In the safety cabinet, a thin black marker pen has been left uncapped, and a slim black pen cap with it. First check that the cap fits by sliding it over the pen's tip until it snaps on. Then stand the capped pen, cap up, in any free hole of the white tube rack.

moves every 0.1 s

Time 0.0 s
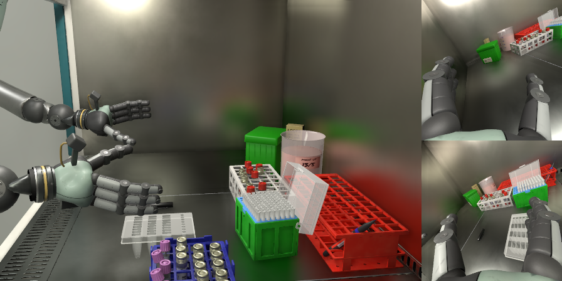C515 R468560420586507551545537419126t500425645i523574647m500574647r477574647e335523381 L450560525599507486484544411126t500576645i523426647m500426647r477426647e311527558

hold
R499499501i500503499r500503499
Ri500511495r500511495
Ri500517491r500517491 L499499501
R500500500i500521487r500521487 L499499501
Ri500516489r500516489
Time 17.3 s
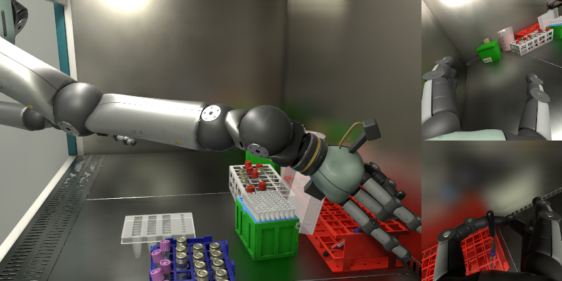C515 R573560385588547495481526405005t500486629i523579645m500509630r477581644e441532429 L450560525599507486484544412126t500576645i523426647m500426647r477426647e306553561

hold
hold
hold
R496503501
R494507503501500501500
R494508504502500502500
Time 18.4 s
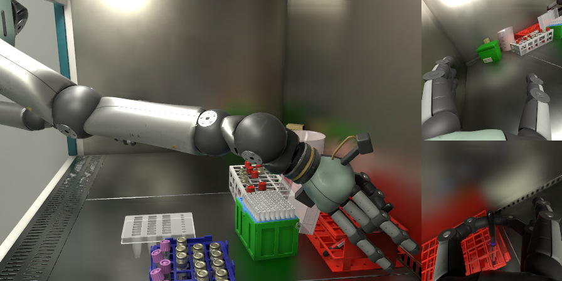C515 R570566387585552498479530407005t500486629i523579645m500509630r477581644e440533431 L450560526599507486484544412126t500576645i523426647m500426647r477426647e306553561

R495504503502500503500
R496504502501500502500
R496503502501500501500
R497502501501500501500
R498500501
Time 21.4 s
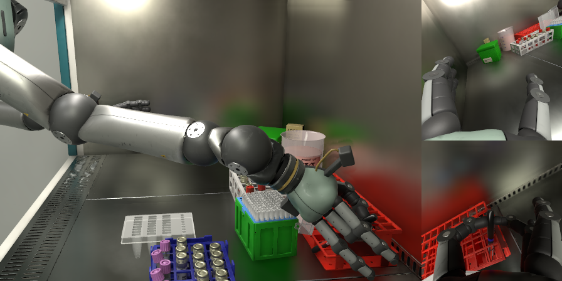C515 R565571390585552498479529407007t500485629i523579645m500510631r477578645e436537435 L450560526599507486484544412126t500576645i523426647m500426647r477426647e306553561

hold
Rt500499499
Rt500497499m500502499
Rt500495500i500508496m500506500r500508496
Rt500495500i500514492m500507500r500514492
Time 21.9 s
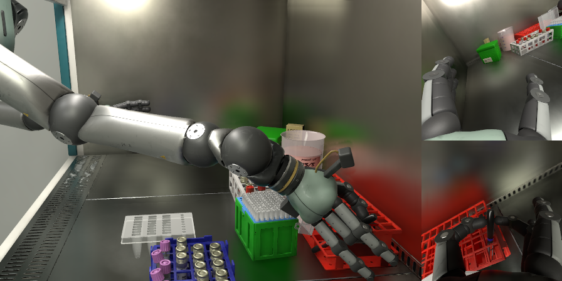C515 R565572390585552498479530407011t500483628i523579645m500512630r477578645e436538435 L450560526599507486484544412126t500576645i523426647m500426647r477426647e306553561

Rt500498500i500514492m500504500r500514492
Rt500501500i500512492r500513491
R499498500505495499500i500510493r500511491
R498498500511489498500i500505496r500509493
R498497498514487498500i500504496r500506495
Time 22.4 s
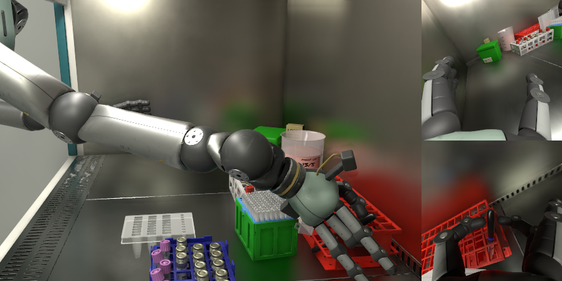C515 R565572391586551508487537408018t500481628i523598633m500517630r477599632e437536432 L450560526599507486484544412126t500576645i523426647m500426647r477426647e306553561

R498497498514486498500i500504496
R498498500514486498500i500504497
R498497501513487498500i500502498r500503497
R498496501508492499500i500504496r500503498
hold
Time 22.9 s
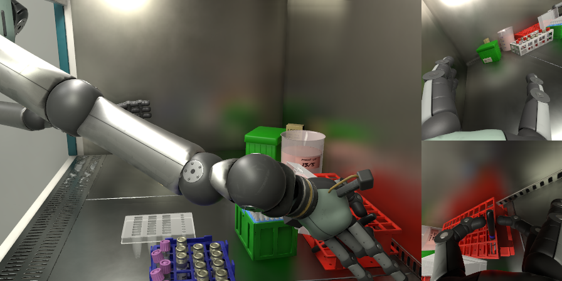C515 R564571391582544537507556418018t500481629i523600631m500517630r477600632e443529418 L450560525599507486484544412126t500576645i523426647m500426647r477426647e306553561

R498499501500499500500r500503498
Rt500502500m500499500
Rt500505500m500495500
R499499500
Rt500504500m500495500
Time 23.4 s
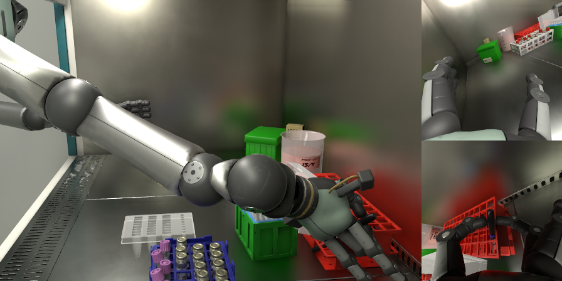C515 R564571391581544538508557418011t500484629i523603629m500513630r477602630e443529417 L450560525599507486484544412126t500576645i523426647m500426647r477426647e306553561

Rt500503500m500495500
Rt500500499i500500501m500497498
Rt500506496i500496503m500488493r500498501
Rt500512492i500494505m500481486r500495504
Rt500513491i500491507m500480485r500493506
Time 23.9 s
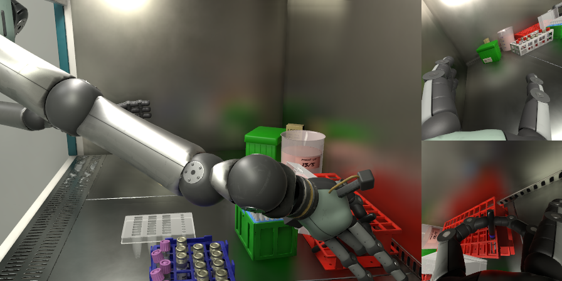C515 R564571391582544538508557418006t500486628i523598634m500510629r477597634e443529417 L450560525599507486484544412126t500576645i523426647m500426647r477426647e306553561

Rt500514491i500494505m500479486r500494504
Rt500514492i500497502m500480487r500496503
Ri500499501r500497502
Ri500499501r500495503
Ri500497502m500479487r500497502
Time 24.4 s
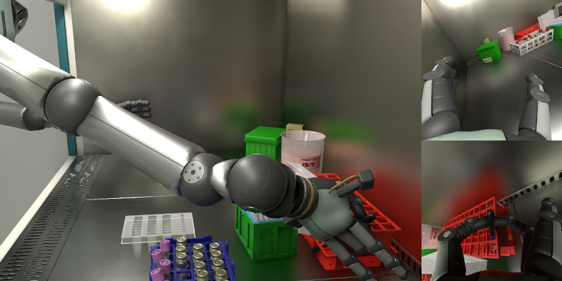C515 R564571391582544538508557418005t500487628i523591639m500510629r477590640e443529417 L450560526599507486484544412126t500576645i523426647m500426647r477426647e306553561

Ri500498501r500497502
Rm500479486r500496502
R498498501r500498501
Rr500498501
Rr500497501
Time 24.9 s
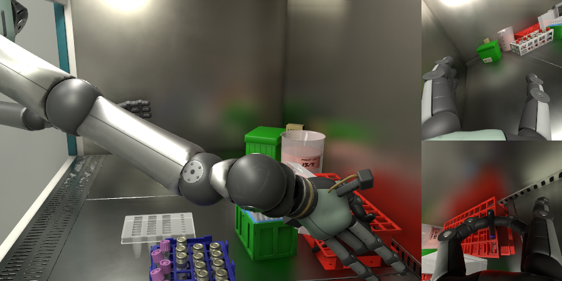C515 R564571391582544538508557418005t500487628i523584643m500510629r477585642e443529417 L450560525599507486484544412126t500576645i523426647m500426647r477426647e306553561

R499499501
hold
R498501501r500496502
R497505502500500499500
R497508504
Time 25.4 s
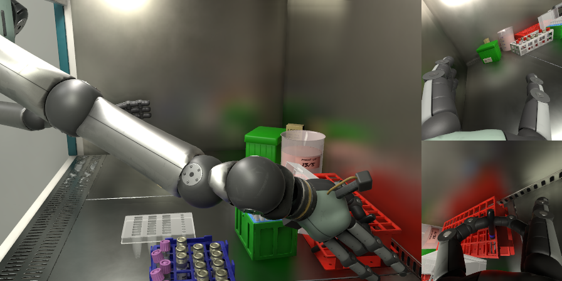C515 R564571391582543538508556418005t500487628i523584643m500510629r477579645e443529417 L450560526599507486484544412126t500576645i523426647m500426647r477426647e306553561

R496511505500500499500
R495514505
R495516506
R495518506
R496517505
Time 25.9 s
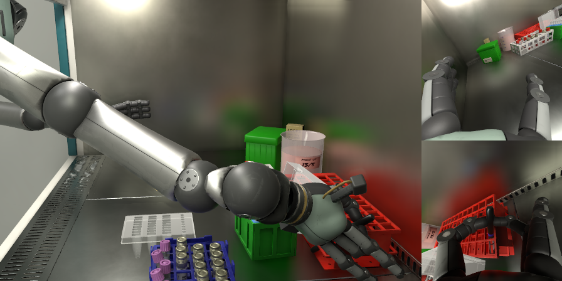C515 R563573392583542537509556417004t500486628i523584643m500508628r477579645e442530417 L450560526599507486484544412126t500576645i523426647m500426647r477426647e307553561

R496516504
R496514503
R497512502
R498508501
R499503500
R500498499
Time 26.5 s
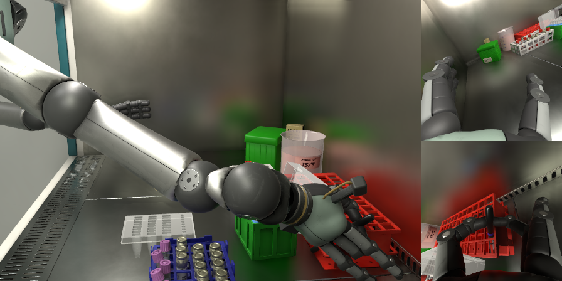C515 R563573392582543538509556418004t500485628i523584643m500508628r477578645e442530417 L450560526599507486484544412126t500576645i523426647m500426647r477426647e307553561

R500496499500500501500
hold
hold
hold
hold
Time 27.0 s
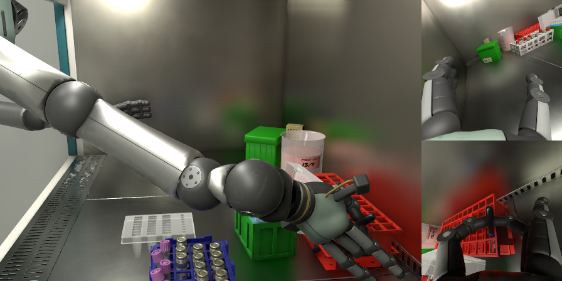C515 R564573392582543538508556418005t500486628i523584643m500508628r477578645e442530418 L450560525599507486484544412126t500576645i523426647m500426647r477426647e306553561

hold
R501494499498500497500
R502488497496500494500
R504481495494500492500
R506475494492500490500
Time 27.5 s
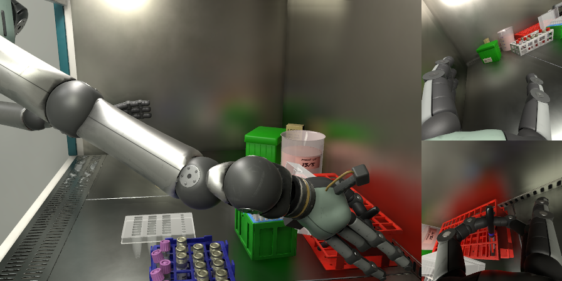C515 R565568391585539535512551415005t500486628i523584643m500508628r477578645e442529419 L450560525599507486484544412126t500576645i523426647m500426647r477426647e306553561

R506467494489500487500
R503461497485500484500e499502509
R495455503481498485500e496506519
R485453510479496490500
R475455519477494501500
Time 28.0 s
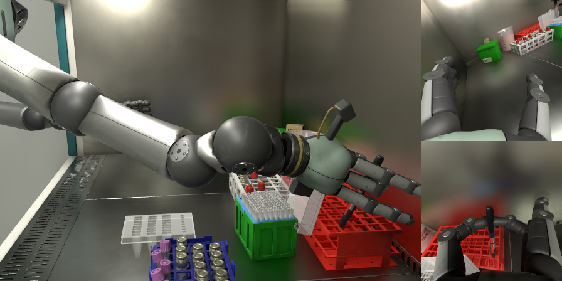C515 R564547390592528528524519405005t500486628i523584643m500508628r477578645e441531428 L450560525599507486484544412126t500576645i523426647m500426647r477426647e306553561

R469461528476494510500
R469470538480497512500
R471480545486499510500
R474489550492501506500
R477495551496503502500
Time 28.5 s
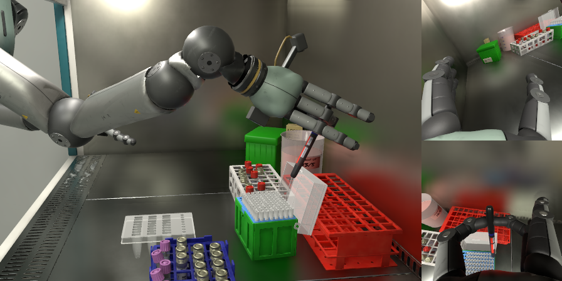C515 R549533411584550519527492404005t500486628i523584643m500508628r477578645e431542441 L450560526599507486484544412126t500576645i523426647m500426647r477426647e306553561

R478499553498503498500
R479501553500503496500
R479503553502502494500m500480485r500499500
R479503553502501492500e464524498
R479504552503500491500e464523487
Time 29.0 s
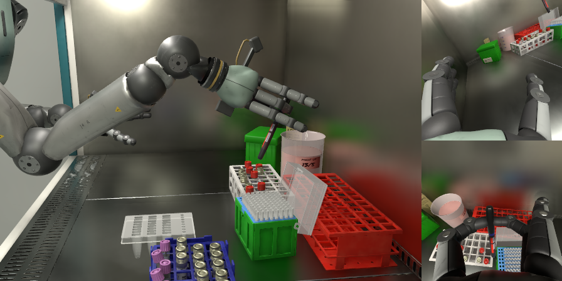C515 R539534437588544515522490403004t500486628i523584643m500508628r477578645e411557443 L450560526599507486484544412126t500576645i523426647m500426647r477426647e306553561

R478506551503499490500e465520487
R478508550503499488500e466517488
R478509550504499487500e469515490
R480509544503499488500e472510498
R482509538503500489500e475506507
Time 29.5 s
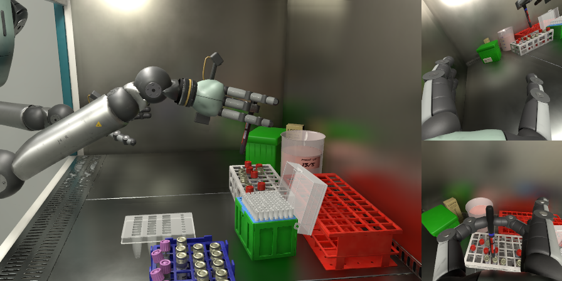C515 R527538467596522518521492402004t500486628i523584643m500508628r477577645e393566437 L450560526599507486484544412126t500576645i523426647m500426647r477426647e307553561

R487506528502500492500e482503507
R491504519502500495500e492503499
R496501508501499497500
R498501501
hold
